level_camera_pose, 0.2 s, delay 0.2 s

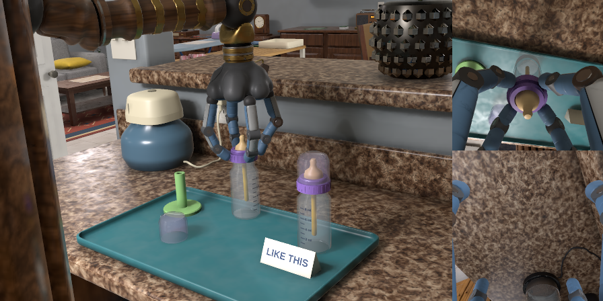R 571 204 723, 0 100 0, 93 0 -37, 195, tips 0 -110 179, 109 0 179, 0 109 179, -109 0 179. L 16 319 1058, 0 100 0, 96 0 27, 51, tips 0 34 179, 36 0 179, 0 -36 179, -35 0 178. Camera 468, -2 29 96, 100 6 0
R643551431500600500593500463195t500500500i500500500m500500500r500500500 L504580515500600500596500527051t500500500i500500500m500500500r500500500

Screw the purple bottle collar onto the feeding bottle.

L504580515500600500596500527036t500486494i480501491m499521491r519499491
